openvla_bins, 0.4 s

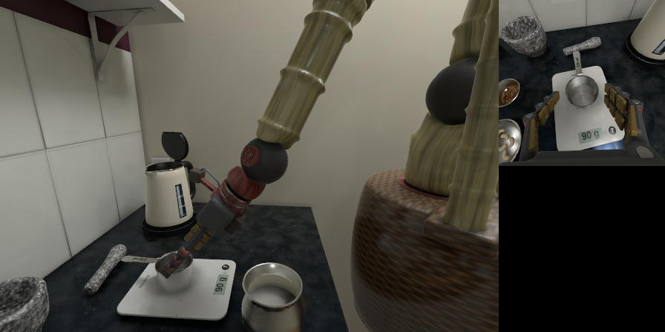R -143 189 498, -61 72 34, 25 -23 94, 96. Camera 400, -1 -97 -25

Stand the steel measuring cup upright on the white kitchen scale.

145 75 110 128 128 129 186
